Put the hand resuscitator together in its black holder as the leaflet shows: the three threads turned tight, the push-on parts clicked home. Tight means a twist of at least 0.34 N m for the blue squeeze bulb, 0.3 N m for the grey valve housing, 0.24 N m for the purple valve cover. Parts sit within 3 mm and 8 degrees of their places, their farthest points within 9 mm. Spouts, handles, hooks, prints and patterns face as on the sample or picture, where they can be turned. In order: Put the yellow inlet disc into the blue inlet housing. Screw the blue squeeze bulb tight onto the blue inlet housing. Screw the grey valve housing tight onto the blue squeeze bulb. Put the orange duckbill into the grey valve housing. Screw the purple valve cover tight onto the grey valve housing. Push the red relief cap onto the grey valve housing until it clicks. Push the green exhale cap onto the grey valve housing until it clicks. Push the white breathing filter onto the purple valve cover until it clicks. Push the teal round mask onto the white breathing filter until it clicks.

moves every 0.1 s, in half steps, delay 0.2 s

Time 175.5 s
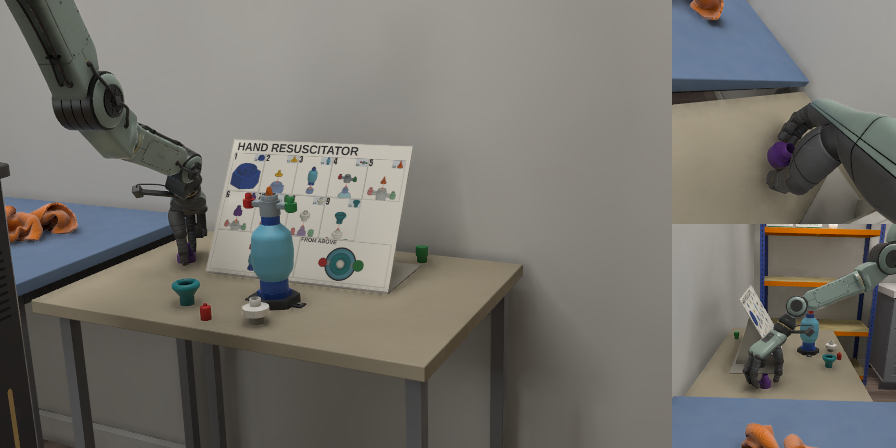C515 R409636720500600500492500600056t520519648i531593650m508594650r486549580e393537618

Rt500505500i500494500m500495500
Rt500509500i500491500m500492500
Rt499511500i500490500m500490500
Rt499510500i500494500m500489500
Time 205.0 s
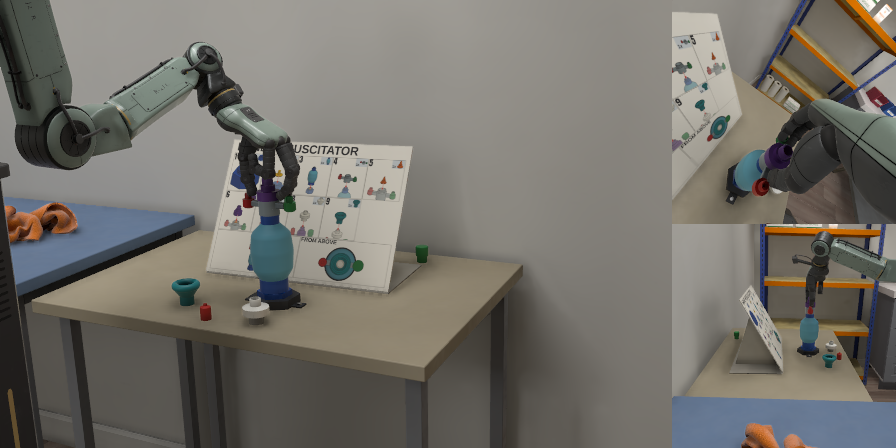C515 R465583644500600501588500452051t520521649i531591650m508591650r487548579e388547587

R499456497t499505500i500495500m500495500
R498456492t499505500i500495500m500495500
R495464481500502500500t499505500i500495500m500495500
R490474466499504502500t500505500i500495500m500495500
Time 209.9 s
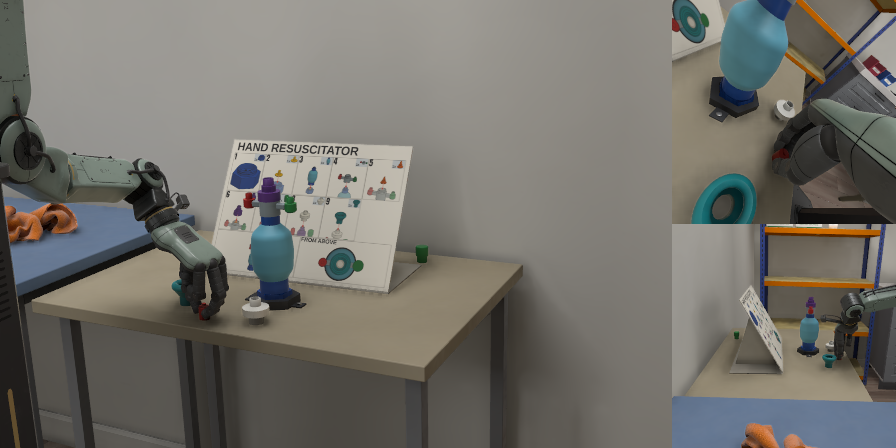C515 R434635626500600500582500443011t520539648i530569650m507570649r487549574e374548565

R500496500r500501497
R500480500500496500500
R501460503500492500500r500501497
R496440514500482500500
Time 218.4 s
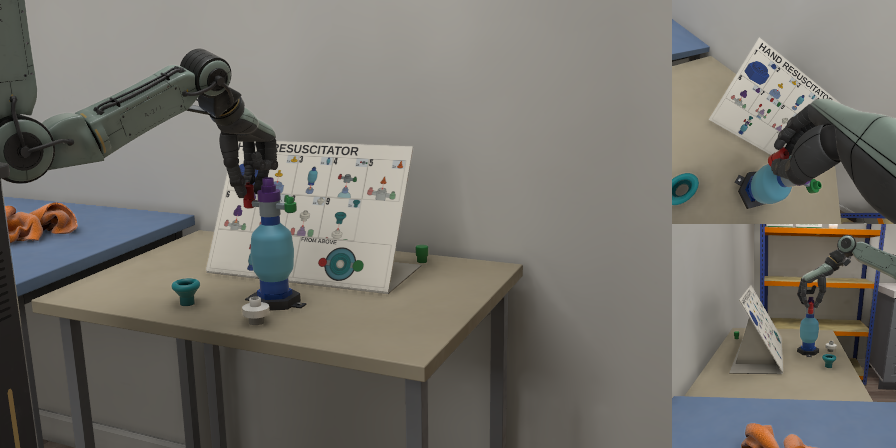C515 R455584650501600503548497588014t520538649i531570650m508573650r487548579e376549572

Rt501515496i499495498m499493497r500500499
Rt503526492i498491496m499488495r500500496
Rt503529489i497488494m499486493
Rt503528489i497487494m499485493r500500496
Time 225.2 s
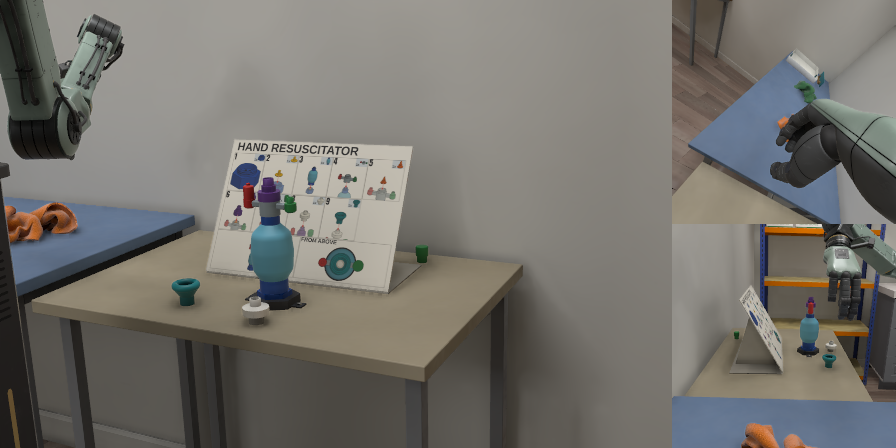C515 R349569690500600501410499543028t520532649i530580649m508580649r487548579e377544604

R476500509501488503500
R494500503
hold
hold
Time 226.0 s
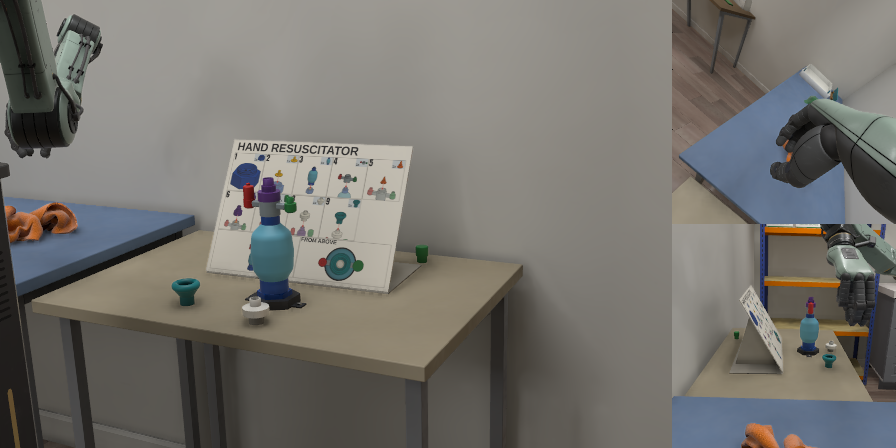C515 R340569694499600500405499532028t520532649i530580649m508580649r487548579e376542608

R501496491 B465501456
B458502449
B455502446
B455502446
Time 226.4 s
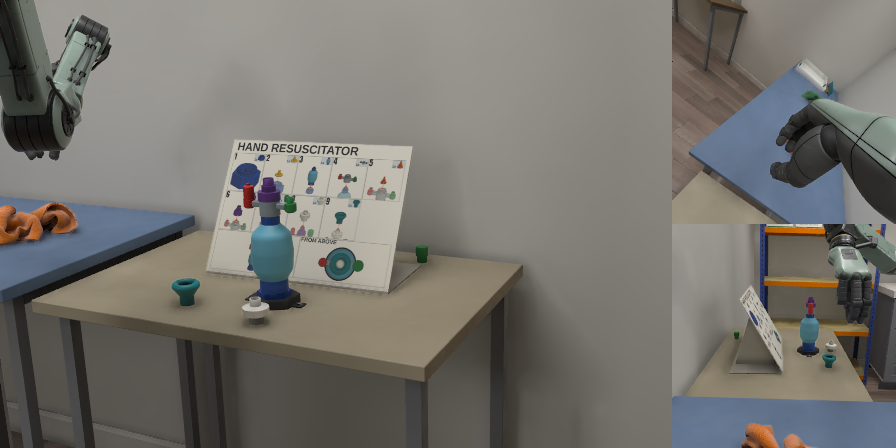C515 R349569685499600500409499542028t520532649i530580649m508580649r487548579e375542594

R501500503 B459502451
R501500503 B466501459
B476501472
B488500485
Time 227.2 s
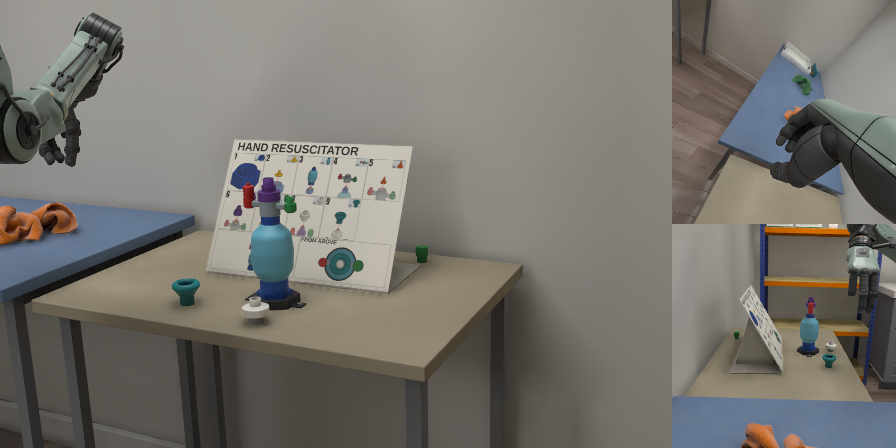C515 R364569666499600501420499559028t520532649i530580649m508580649r487548579e373542574

R504500498 B526500468
B532499460
B538499453
R505502503 B542498449
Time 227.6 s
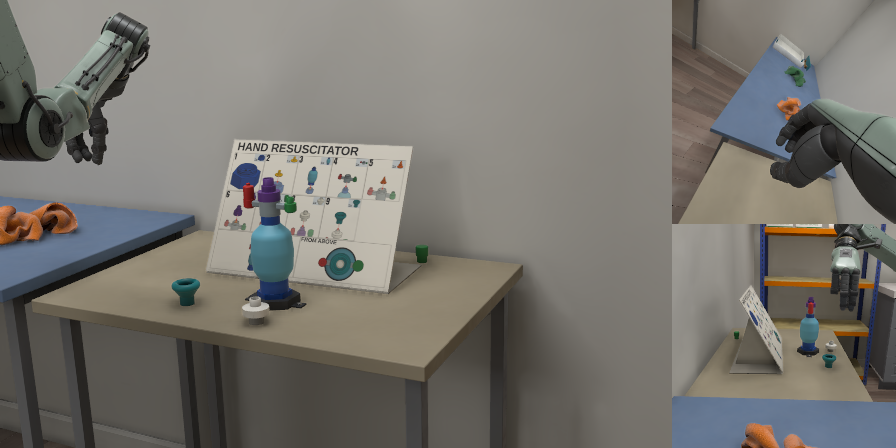C515 R386569672499600501426499567028t520532649i530580649m508580649r487548579e385542580

B546498444
B549498441
B552497438
B554497434
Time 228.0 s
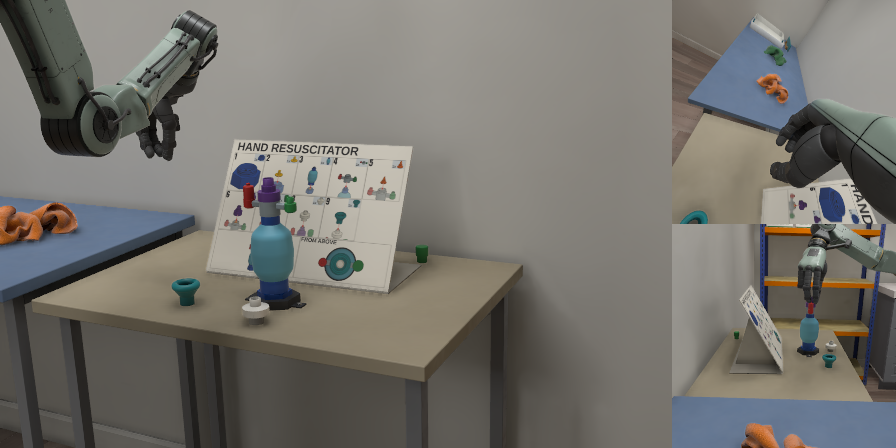C515 R425569678499600501438499578028t520532649i530580649m508580649r487548579e409542587

R503500499 B555497434
B554497434
B554497435
B552497437
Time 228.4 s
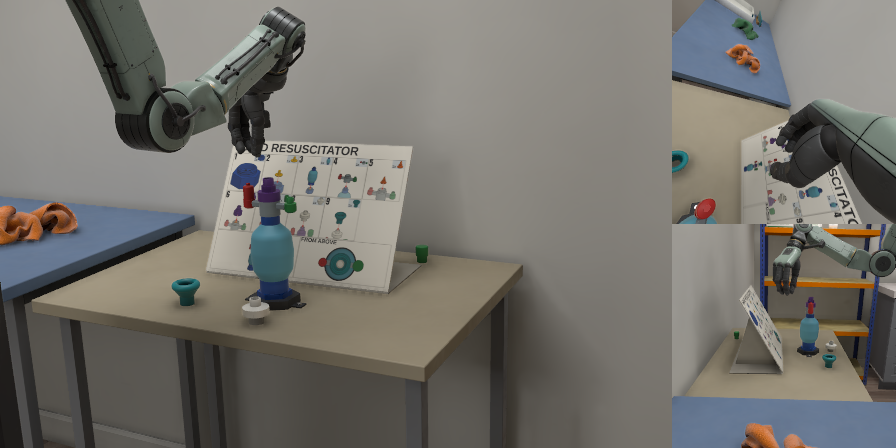C515 R467569676499600501453499588028t520532649i530580649m508580649r487548579e438542590

B550497440
B546497444
B543497450
B538498455
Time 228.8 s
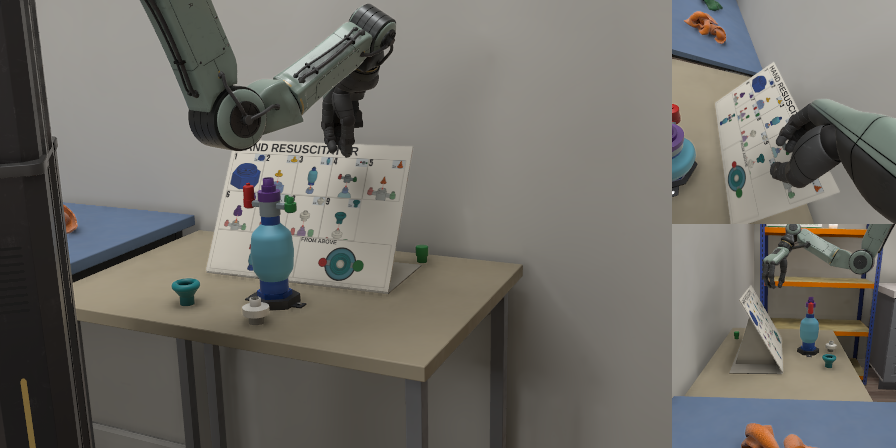C515 R511569666499600501471499596028t520532649i530580649m508580649r487548579e465542587

B533498462
R496498500 B527499468
B521499476
B515499483
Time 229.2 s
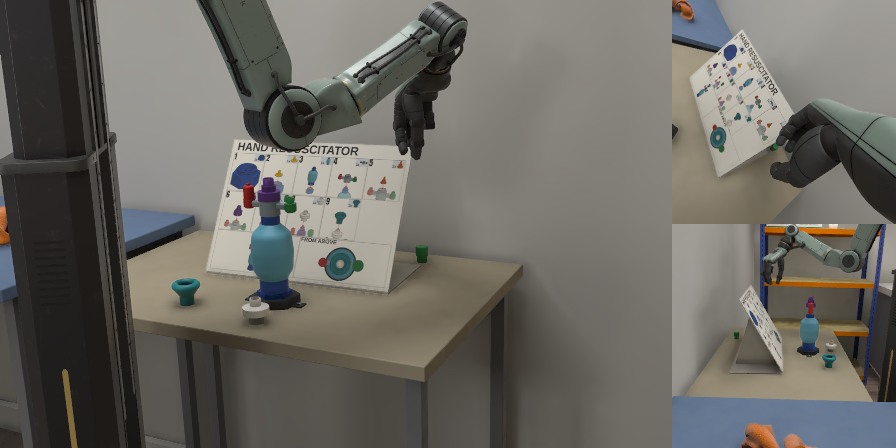C515 R543569653499600501485498599028t520532649i530580649m508580649r487548579e483542582

R496498502 B508499491
hold
hold
hold
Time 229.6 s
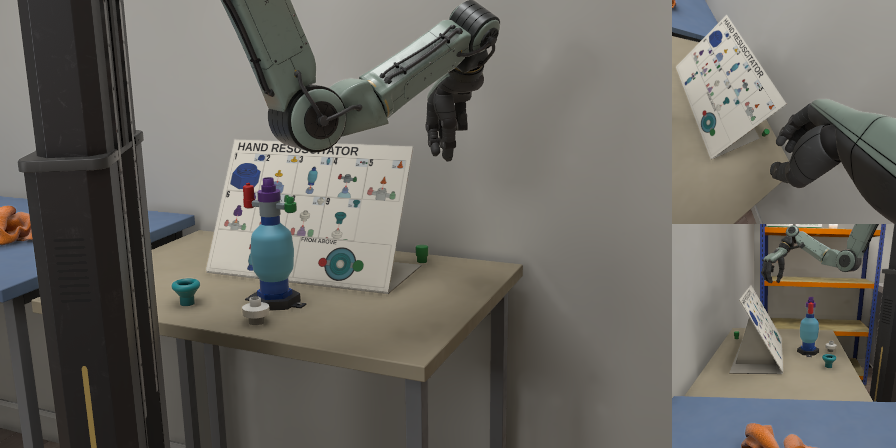C515 R550569649499600502488498599028t520532649i530580649m508580649r487548579e488542581

hold
hold
R501492514500492500500t500498500i500502501m501502501 B500500500
R496482535500484500500t500494500i500505501m501505501
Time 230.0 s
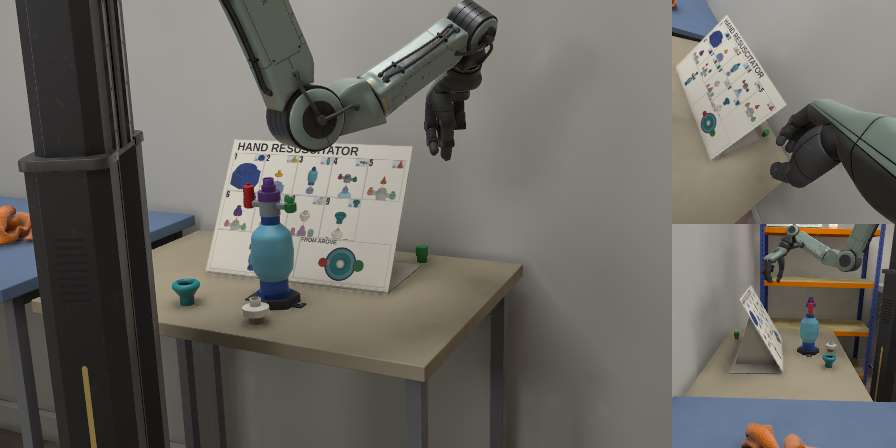C515 R549569650500600501488499599028t520532649i530580649m508580649r487548579e487542581

R491476562500478500500i500505500m500505500
R491476583500476500500m500504500
R492478588500472500500
R494482585500470500500
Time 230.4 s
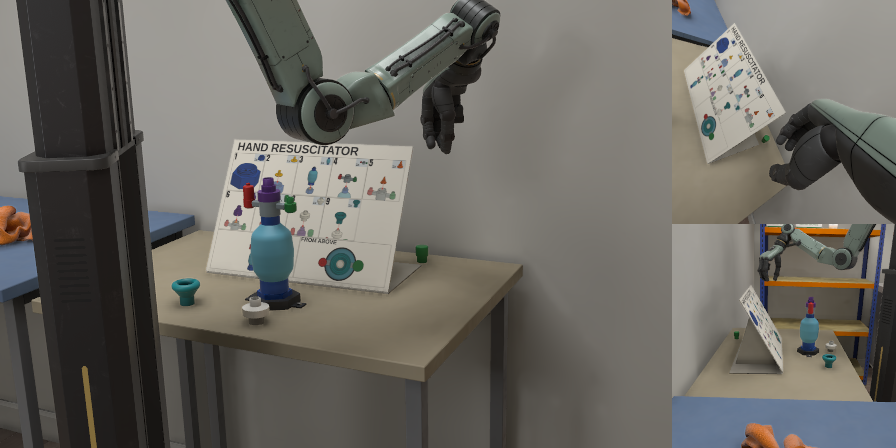C515 R548565660500600501475499597038t520527649i531585650m508585650r487548579e494538589

R495486576500468500500
R494488566500466500500
R494492561501466498500
R496496562501468498500
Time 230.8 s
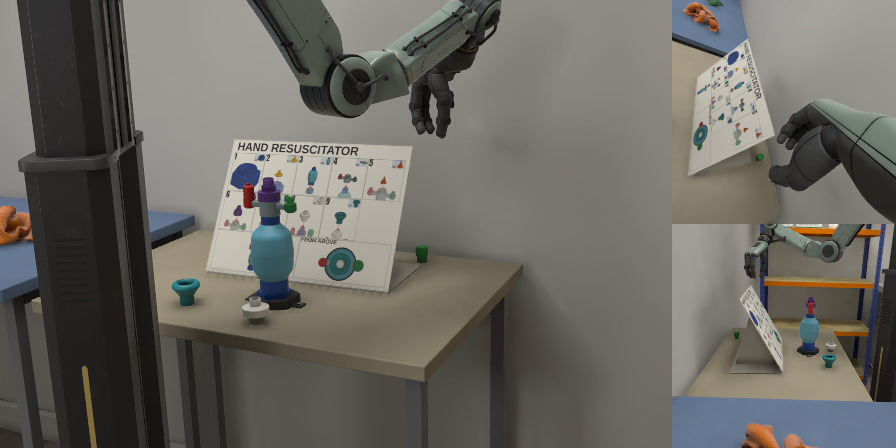C515 R546561677499600500453500588040t519527649i531585650m508586650r487548579e503529603

R495498567502470501500
R492500572502470501500
R493502568501474498500
R493504559501478498500
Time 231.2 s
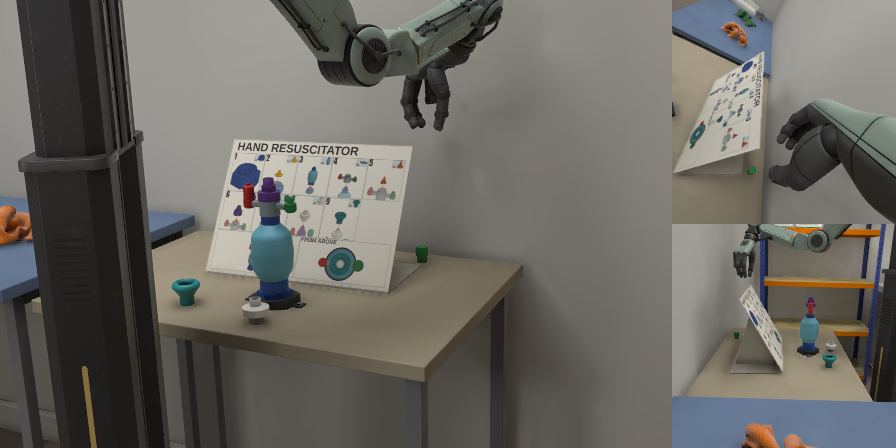C515 R545561692499600500433499574040t520527649i531585650m508586650r487548579e510516616

R495502536501486498500
R499500513
R500500500
hold
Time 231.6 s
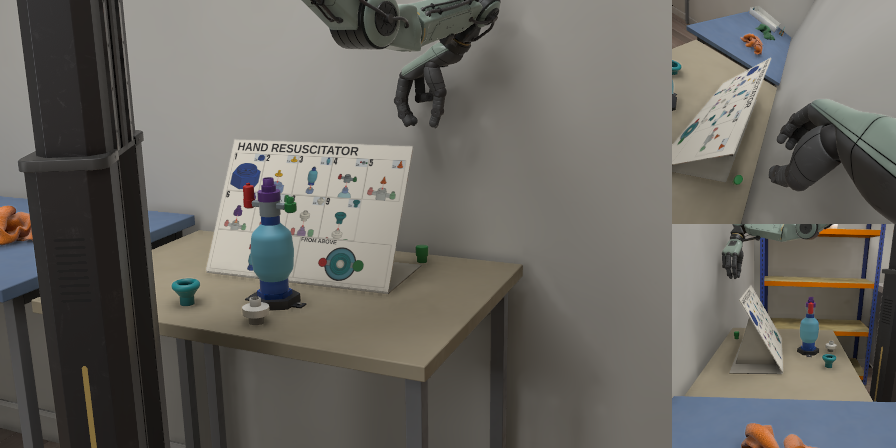C515 R544562703500600500423500564040t520527649i531585650m508586650r487548579e513506625

hold
hold
hold
R500506500e500506500
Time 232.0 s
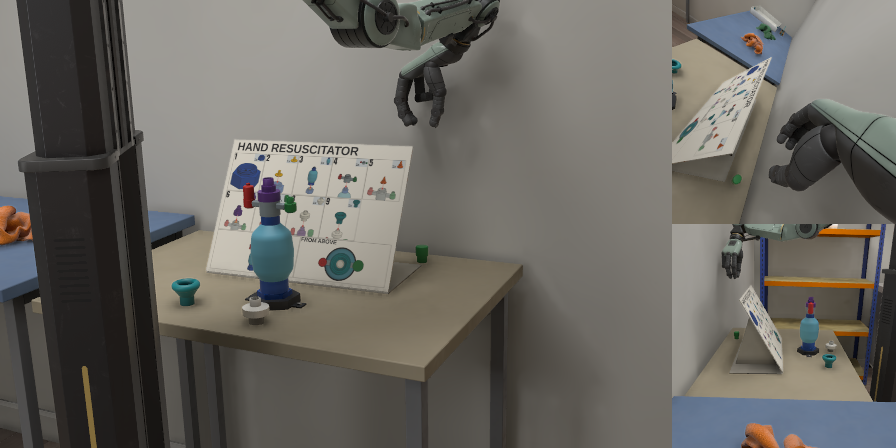C515 R544561703500600500423500564040t520527649i531585650m508586650r487548579e512507624

R500516500e500514500
R498526499e500526500
R500532500e500534500
R500542500e500538500
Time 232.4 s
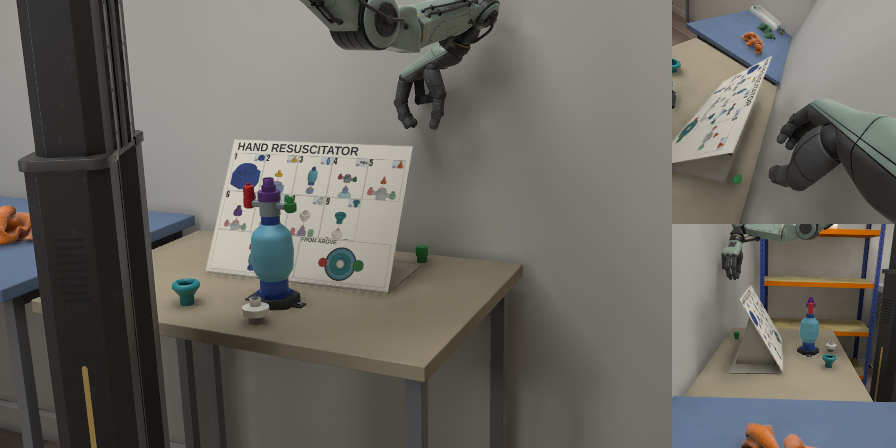C515 R544564703500600500423500564040t520527649i531585650m508586650r487548579e512510624

R500548500e500538500
R500544500e500538500
R500538500e500538500
R500536500e500538500
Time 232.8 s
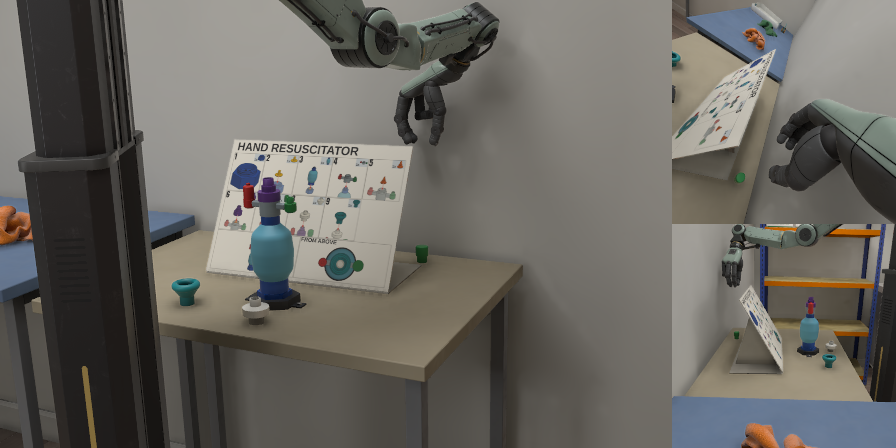C515 R544575703500600500423500564040t520527649i531585650m508586650r487548579e512518624

R500536500e500538500
R501538498e500538500
R501536498e500538500
R500536500e500538500
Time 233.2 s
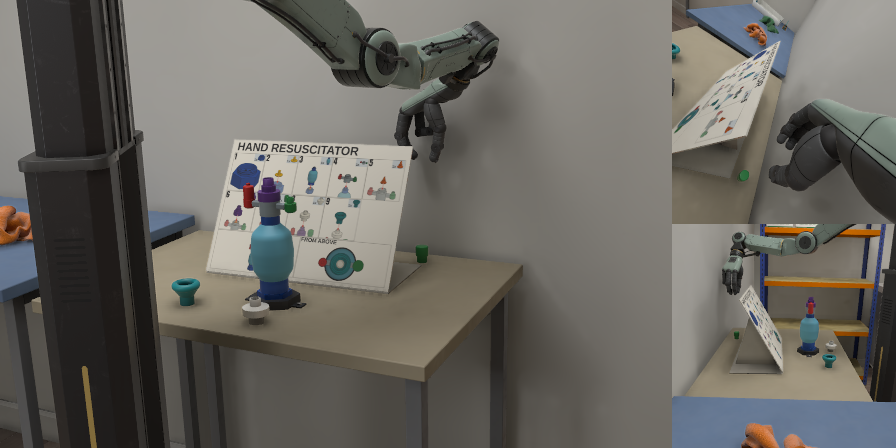C515 R544583703500600500423500564040t520527649i531585650m508586650r487548579e512527624

R500538500e500538500
R500538500e500538500
R500538500e500538500
R500536500e500538500
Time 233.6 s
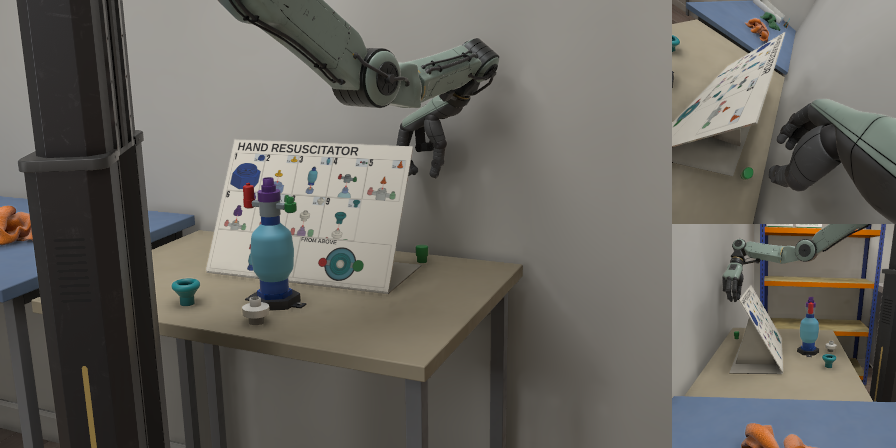C515 R544592703500600500423500564040t520527649i531585650m508586650r487548579e512535624

R500534500e500538500
R500538500e500538500
R498538499e500538500
R498534499e500538500
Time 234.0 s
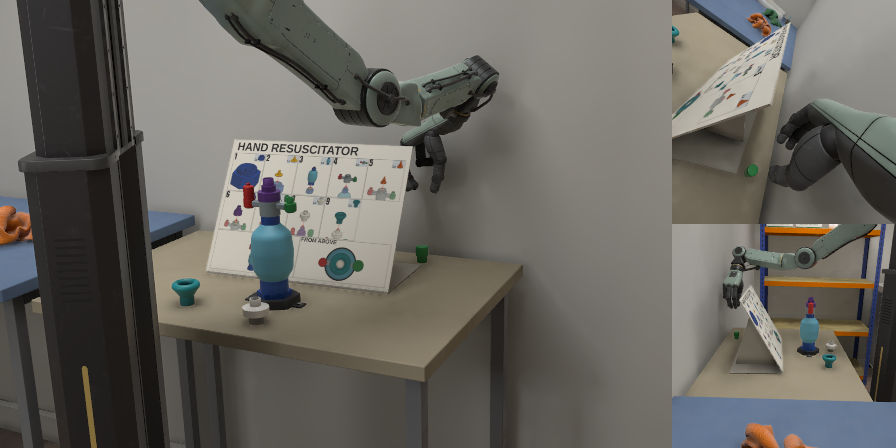C515 R544600703500600500423500564040t520527649i531585650m508586650r487548579e512544624

R500534500e502536501
R500538500e502536501
R500536500e500538500
R500538500e500538500
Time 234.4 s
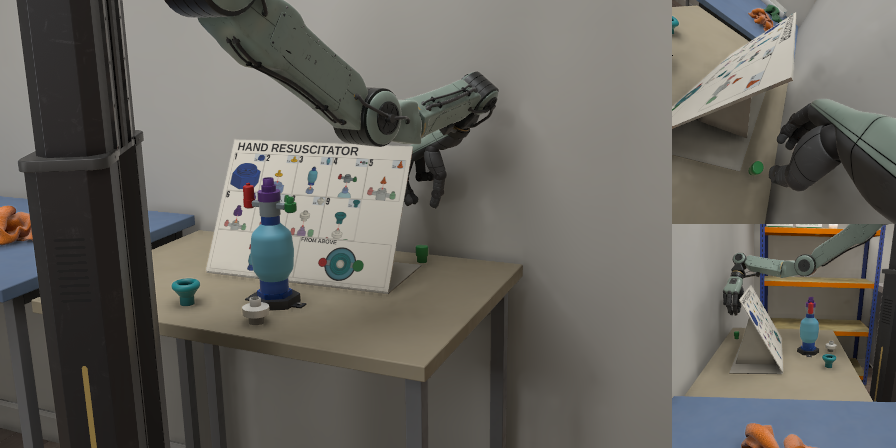C515 R544607703500600500423500564040t520527649i531585650m508586650r487548579e512552624

R500538500e500538500
R500536500e500538500
R501534498e500538500
R501530498e500538500
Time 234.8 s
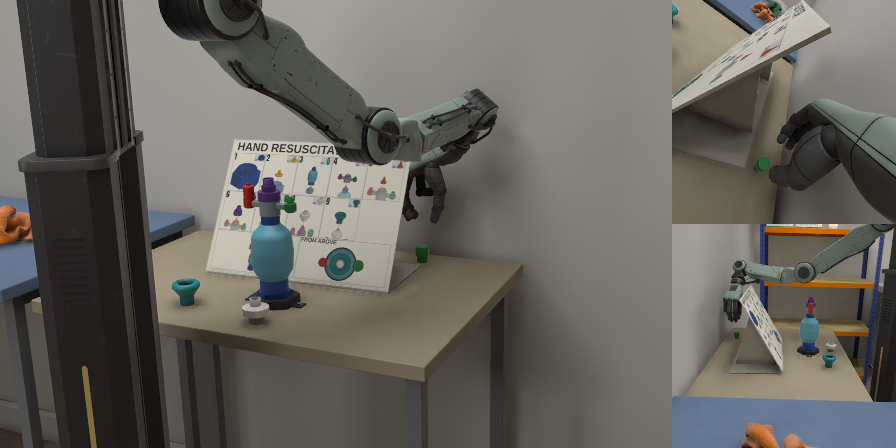C515 R544616703500600500423500564040t520527649i531585650m508586650r487548579e512560624

R500522500e500532500
R500510500e502518501
R498502499
hold
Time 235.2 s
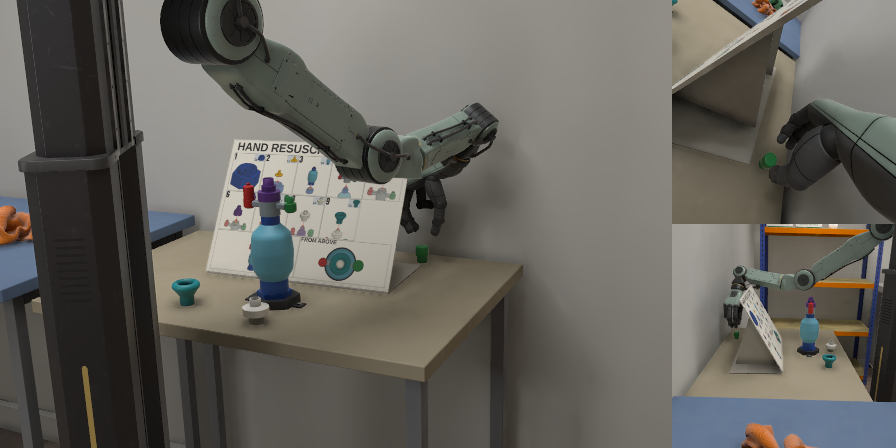C515 R544621703500600500423500564040t520527649i531585650m508586650r487548579e512567624

hold
hold
R500514500499500502500
R498530499
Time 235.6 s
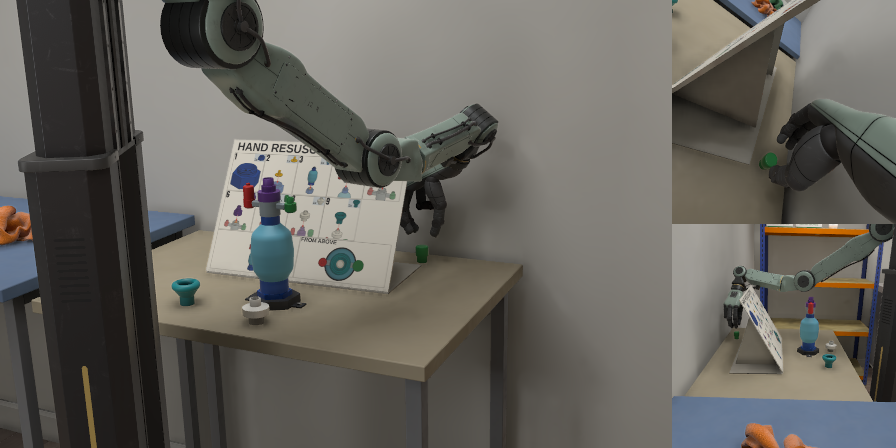C515 R544622703500600500423500564040t520527649i531585650m508586650r487548579e512567624

R498540499
R500542500
R500536500
R501526498
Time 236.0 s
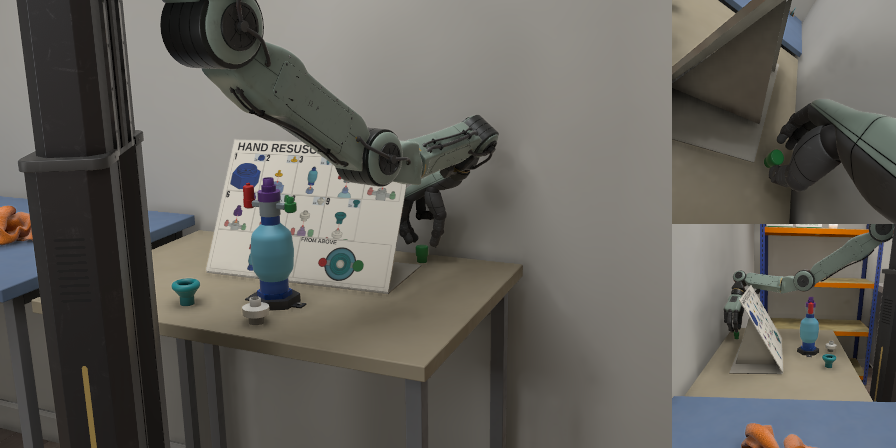C515 R544630703499600499423500564040t520527649i531585650m508586650r487548579e513566625

R501512498
hold
Rt500503500i500499500m500498500
Rt500507500i500496500m500495500
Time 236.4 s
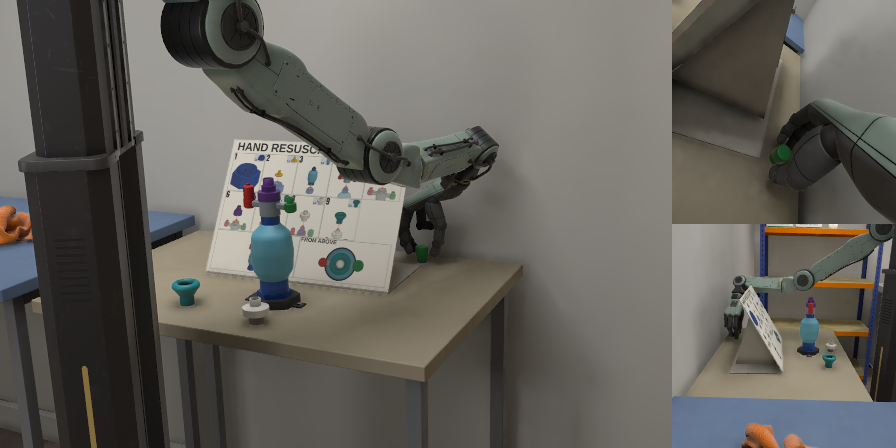C515 R544633702499600500423500564040t520527649i531585650m508586650r487548579e513566625

Rt500510500i500492500m500491500
Rt500511500i500490500m500490500
Rt500510500i500489500m500489500
Rt500499500i500499500m500499500
Rt501511496i499497498m499496497r500500499
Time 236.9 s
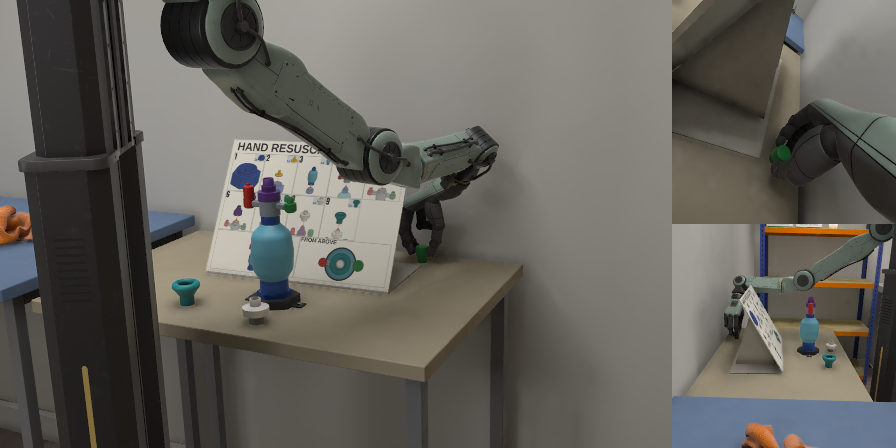C515 R544633702499600500423500564021t520536650i531576650m508576651r487548579e513566625

Rt502523492i498493497m499491495r500500497
Rt503531488i498487496m499486494r500500496
Ri498486496
Rm500485494r500500497
